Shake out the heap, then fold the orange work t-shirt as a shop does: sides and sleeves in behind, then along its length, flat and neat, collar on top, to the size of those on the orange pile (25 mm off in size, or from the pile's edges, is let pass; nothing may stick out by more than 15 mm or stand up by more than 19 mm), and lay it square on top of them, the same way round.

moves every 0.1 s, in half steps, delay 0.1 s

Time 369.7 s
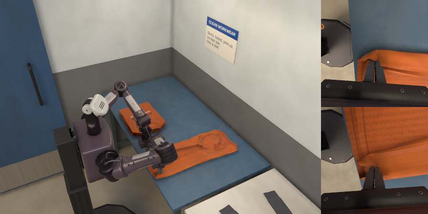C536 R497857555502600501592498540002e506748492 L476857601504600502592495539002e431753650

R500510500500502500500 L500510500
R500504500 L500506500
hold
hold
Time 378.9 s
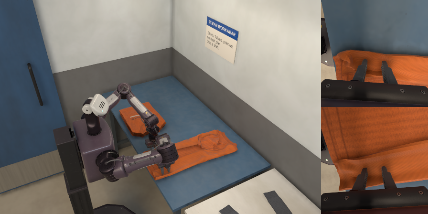C536 R506861560501600501592499540033e507751496 L486860605501600500592499539033e436756648

R478502487e497496505 L468502488501500502500
R476502488 L468502488e498498501
R477502490 L470504487e498496501
R479502489 L472504487
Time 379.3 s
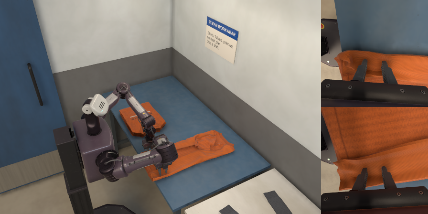C536 R501861558501600500592499540033e507750496 L480860603501600500592499539033e434756649

R483502490 L472502489
R485502491 L477504491
R488502495499500502500 L484504494
hold
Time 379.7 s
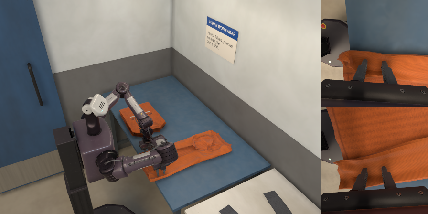C536 R499861557501600500592499540033e507750495 L477860601501600500592499539033e433755650

R495502497 L493504498501500502500
R495502497500500500500
hold
hold
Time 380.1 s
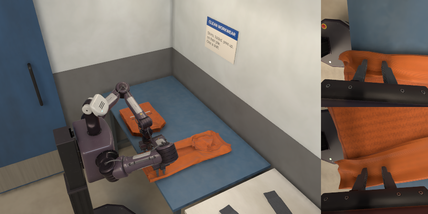C536 R498861556500600500592500540033e507750495 L476860601501600500592499540033e433755650

hold
R497496497500500500504 L496498499501500502504
R497490497500500500512 L496490499501500502511
R498480499 L496482499
R498472501500500500522 L498472499500500500522
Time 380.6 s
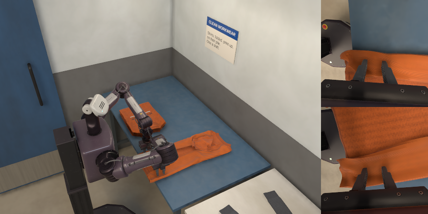C536 R498860556500600500592500540033e507750494 L476860601500600501592500539033e433755650

R498466501 L498464499
R498462499500500500508 L498462499500500500514
R499464498 L499466498
R499470498500500500503 L500470500500500500503
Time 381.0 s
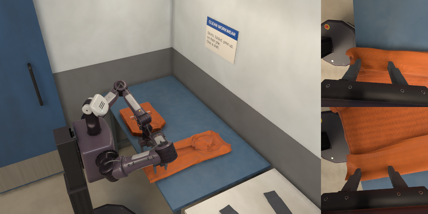C536 R498852556500600500592500540063e506746492 L475852601500600500592500539063e431752650

R498476499 L498478501
R498484501 L498484501
L498490499
hold
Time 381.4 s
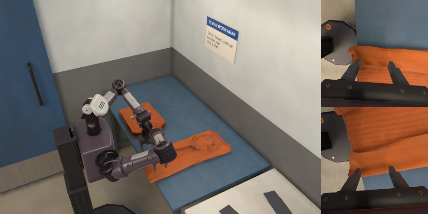C536 R498847556500600500592500540066e505744490 L475847601500600500592500539066e429750651

L499500498
R498498499
hold
hold
B497500500
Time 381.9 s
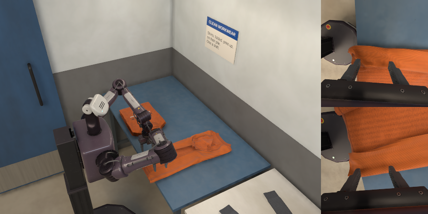C536 R498847556500600500592500540066e505744490 L476847601500600500592500539066e429749650

B488500500
R497498497500500500500 B475499501
R493496496 B463498502
B453498502
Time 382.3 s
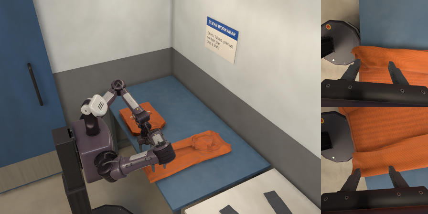C536 R496848555500600499592501540066e500744488 L473848600499600500592501540066e424749648

B445498502
B440498502
B439498502
B441498502
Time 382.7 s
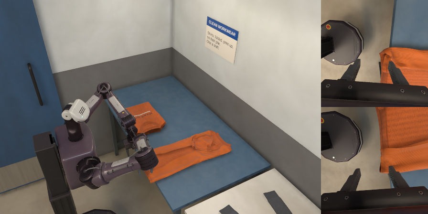C536 R472847544500600500591500541066e479744478 L449847588500600500592500540066e402749638

B445497502
B452498502
B461498502
B472499501
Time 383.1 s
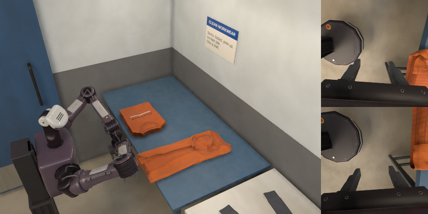C536 R449847533500600500591500541066e458744468 L426847577500600501591500541066e380749626

B484499501
hold
hold
hold
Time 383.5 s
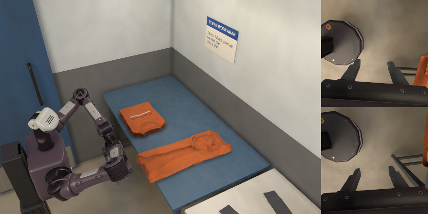C536 R442847529500600500591500542066e450744464 L419847573500600500591500541066e373750622

hold
hold
hold
hold
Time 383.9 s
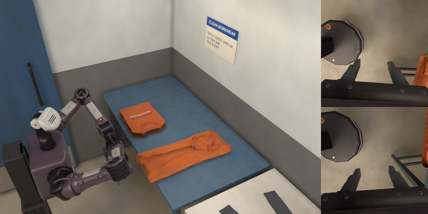C536 R443847530500600500591500542066e451744464 L420847574500600500591500541066e373749623

hold
hold
hold
R500500500503500497500 L500500500501500496500
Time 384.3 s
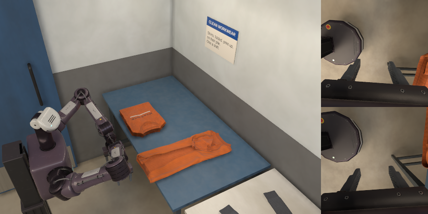C536 R443847530500600500591500542066e451744464 L420847574500600500591500541066e373749623

R504502501508498492503 L504502501501500489503
R506506500511498487500 L508504500502502483500
R511508501514496484504 L513508501502502477504
R515510502520496480500 L515510502503502472500
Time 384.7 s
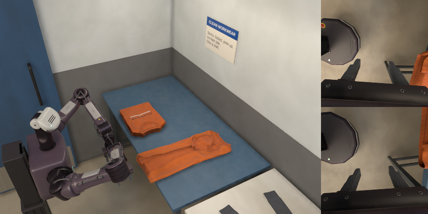C536 R444848530506600505590493542066e451744462 L421848574507600501591493540066e371750624

R516510504521496478500 L517510504505502470500
R516508504523496476500 L517510504504502468500
R515508502523494476503 L517508504504504468504
R515508502521494476500 L517508504504504468500
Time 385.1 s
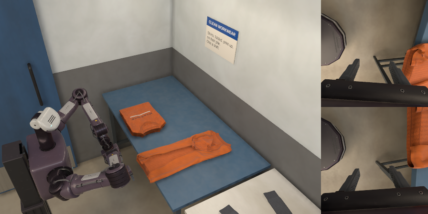C536 R448850531521595521586472542070e452746455 L425851575529595504588471539070e367753627

R516510504521496476500 L519508503504502468500e485518512
R514508505523496476500e508546459 L517508502504502468500
R513508503523494477504e506564443 L517508502504504468503
R516506504523494477500e500566436 L516506500504504468500e463548524
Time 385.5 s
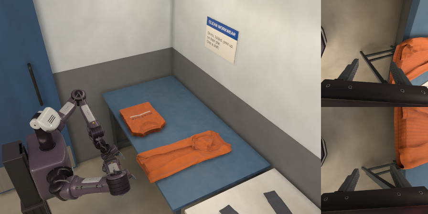C536 R451853532537585537577450539073e453753448 L429853576552585506579450535074e363757630

R516506504523496476500e492564436 L516506500504502468500e453560525
R516508506521496476500e490558447 L518508506505502470500e452556523
R517510510516496475504e490550463 L519512510507504471504e463546516
R520510511514496476500e498540486 L521510511509504473500e483538506
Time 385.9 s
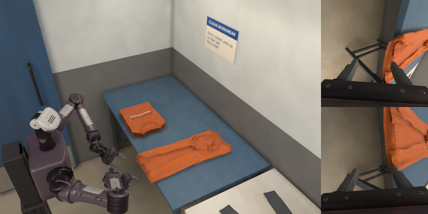C536 R455855533549570551565431532077e452767435 L434855576570571507566431532077e354769635

R520512511515496478500e503532510 L522510513510504475500e506532500
R522512513514496476500e512534532 L522512513510504475500e527534493
R524512514514496474500e515542544 L522512513511504472500e541542483
R524512514516494473503e512554545 L524512514511506470504e543554483
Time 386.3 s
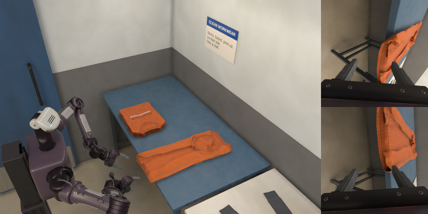C536 R460858536559555559551418526081e452775436 L438858579582556510552418524081e354776636

R522512515517494471500e505566544 L524512512512506468500e534564481
R522510515519496470500e499576537 L523510510512504468500e523574477
R521510515519496470500e491576527 L523510510512504468500e513574478
R520510513517494471503e485572521 L521510511512506468503e504570476
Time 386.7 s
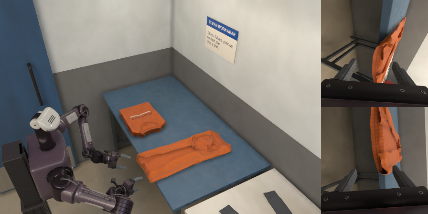C536 R466861539567535566532407517084e453789444 L444861583593535512534407515085e361790632

R518510512516496473500e483564513 L519510510511504470500e496562478
R515508511513496478500e481556507 L516508506508504475500e493554481
R510506508510498483500e485540504 L510506506508502481500e494538485
R505504505505498488500e488528503 L505504505505502488500e495526489
